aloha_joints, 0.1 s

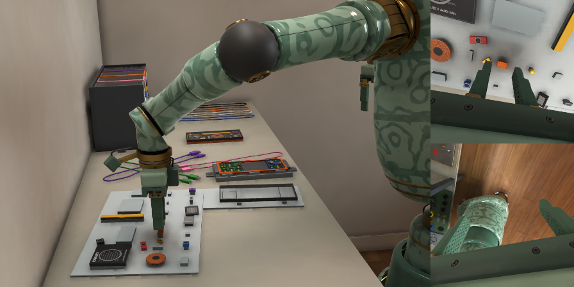R joints 102 61 -109 128 -126 91 -139, 379 -254 890, -1 0 -100, 0 -100 0, 110. L joints 67 93 -90 94 108 -68 70, 333 578 805, 0 0 -100, 77 -64 0, 34. Torso joints 295. Base. Camera -504 1121 1285, 73 -61 -31, -65 -76 -3
[1.172, 1.620, -1.573, 1.638, 1.890, -1.188, 1.223, 0.30, 1.778, 1.068, -1.909, 2.240, -2.197, 1.587, -2.426, 1.00, 0.295, 0.000, 0.000, 0.000]

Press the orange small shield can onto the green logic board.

[1.169, 1.620, -1.574, 1.642, 1.880, -1.183, 1.227, 0.30, 1.778, 1.067, -1.910, 2.240, -2.197, 1.587, -2.426, 1.00, 0.295, 0.000, 0.000, 0.000]
